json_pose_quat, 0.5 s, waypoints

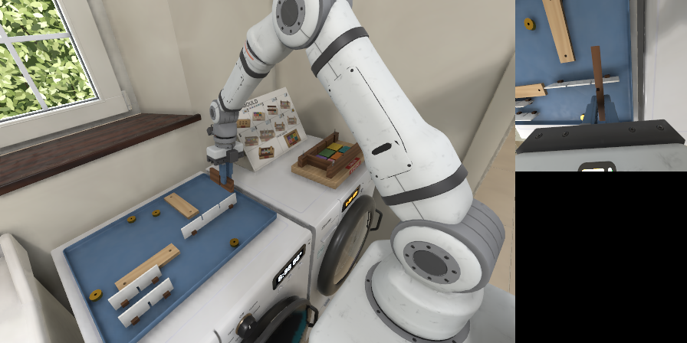R 623 -12 985, 0 15 -99, -3 -99 -15, 11. Base. Camera 78 351 1424, 61 -57 -54, -71 -70 -7
{"arm": {"position": [0.623, -0.012, 0.985], "rotation": [0.077, -0.997, 0.016, 0.003], "gripper": 0.011}, "base": [0.000, 0.000, 0.000]}

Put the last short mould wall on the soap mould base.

{"arm": {"position": [0.576, -0.214, 1.002], "rotation": [0.053, -0.999, 0.005, 0.005], "gripper": 0.000}}
